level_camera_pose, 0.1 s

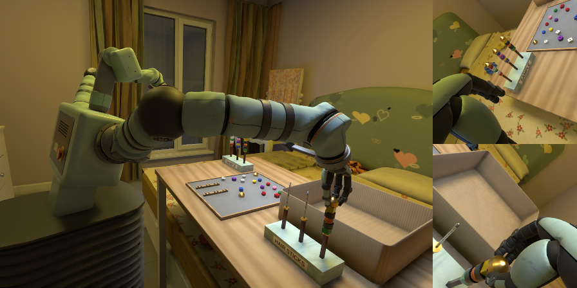R 277 236 482, 0 100 0, 86 0 52, 19, tips 12 23 104, 18 54 105, 3 55 105. L -237 131 1264, 0 100 0, -100 0 -4, 81, tips 13 10 103, 18 -89 104, 3 -90 105. Base. Camera 1209, 1 23 97, 100 -5 0
R569559371500600500586500552019t500500500i500500500m500500500 L441533566500600500400500496081t500500500i500500500m500500500 B500500500

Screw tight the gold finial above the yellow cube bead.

R569559371500600499599500512004t501509498i499493498m500498499
